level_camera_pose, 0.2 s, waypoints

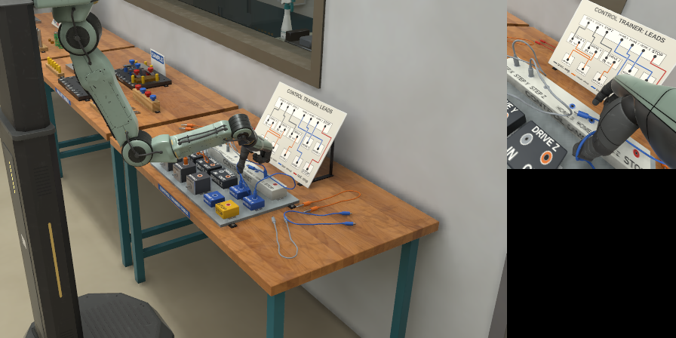R 1 994 2060, -15 96 22, 71 -5 71, 61, tips 20 2 149, 19 111 150, 8 53 89, -14 49 80. Base. Camera 1078, 0 44 90, 100 -1 0
R500748765485596522571495571061t500500500i500500500m500500500r500500500 B500500500

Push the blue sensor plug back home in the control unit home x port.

R503747767487597519571496571072t499492499i500504500r500499500
